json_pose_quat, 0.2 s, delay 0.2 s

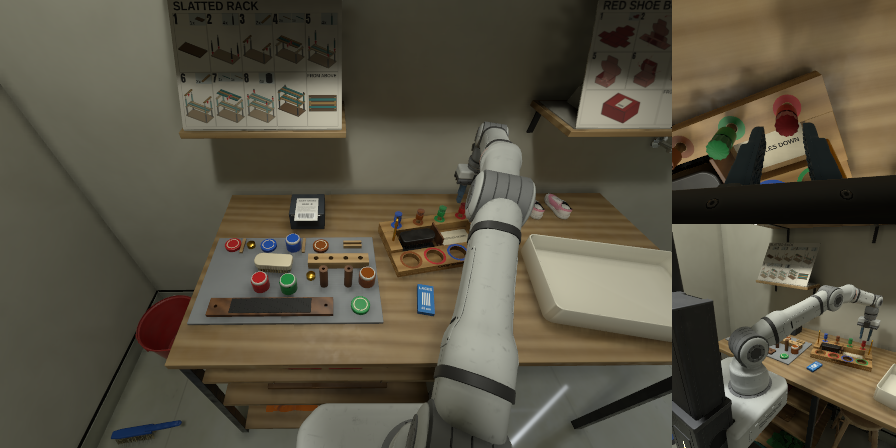R 755 -279 123, 0 0 -100, -9 -100 0, 33. Base. Head 0 44. Camera 6 150 733, 72 0 -69, 0 -100 0
{"arm": {"position": [0.755, -0.279, 0.123], "rotation": [0.000, -0.999, 0.044, -0.002], "gripper": 0.033}, "base": [0.000, 0.000, 0.000], "head": [0.000, 0.768]}

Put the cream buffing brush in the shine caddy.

{"arm": {"position": [0.732, -0.204, 0.176], "rotation": [0.000, -1.000, -0.028, -0.002], "gripper": 0.062}}
